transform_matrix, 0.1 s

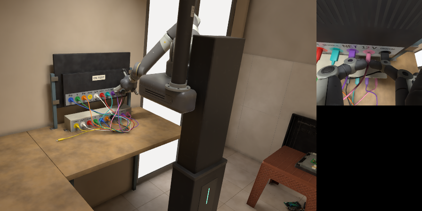R 717 -128 186, 70 2 -71, 3 -100 0, 4, tips 0 -17 159, 30 126 155, 0 10 160, -30 124 158. Base. Camera -623 775 675, 69 -65 -33, -66 -74 8
matrix: 0.709 0.031 0.704 0.717 0.025 -0.999 0.019 -0.128 0.705 0.004 -0.710 0.186; gripper: 0.004; thumb: 0.000 -0.017 0.159; index: 0.030 0.126 0.155; middle: 0.000 0.010 0.160; ring: -0.030 0.124 0.158
base: 0.000 0.000 0.000

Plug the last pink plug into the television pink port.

matrix: 0.705 0.033 0.709 0.718 0.023 -0.999 0.024 -0.129 0.709 0.000 -0.705 0.185; gripper: 0.007; thumb: 0.000 -0.020 0.159; index: 0.030 0.126 0.156; middle: 0.000 0.012 0.160; ring: -0.030 0.124 0.159
